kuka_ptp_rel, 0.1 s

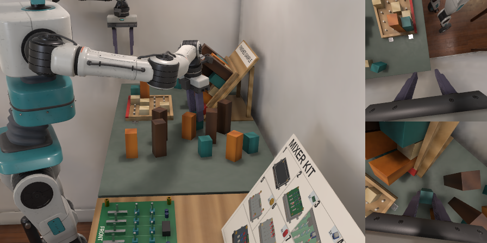R joints 80 24 -85 77 -104 83 44, 564 -117 50, 12 2 -99, 16 -99 0, 37. L joints 122 66 -122 91 -78 87 -89, 463 427 167, 0 0 -100, -93 36 0, 58. Torso joints 394. Camera -79 -1379 675, 38 82 -42, 91 -42 1

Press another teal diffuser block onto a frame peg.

R: PTP_REL {A1 0.60, A2 -0.52, A3 0.23, A4 1.03, A5 0.14, A6 1.05, A7 2.68}
R: GRIP(0.0)
